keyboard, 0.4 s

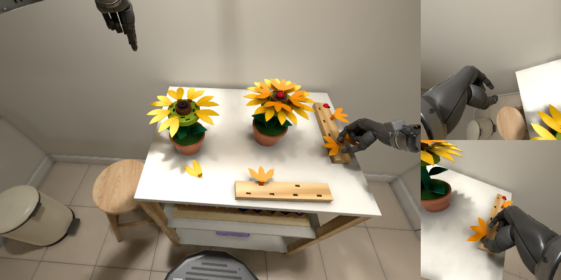R 412 496 365, -36 93 7, 10 -3 99, 18, tips 15 23 124, 15 69 125, 6 44 74, -10 41 66, -22 39 59. L -213 265 545, 0 100 0, 27 0 -96, 8, tips 15 -31 125, 16 -63 126, 7 -44 74, -10 -41 66, -21 -39 59. Base. Head 5 49. Camera 1359, 0 79 61, 100 1 0

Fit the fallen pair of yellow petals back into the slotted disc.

R> a8 r50 s7 q10 l5 x3 thumb 0 1 0 index 0 -2 0 L> x1
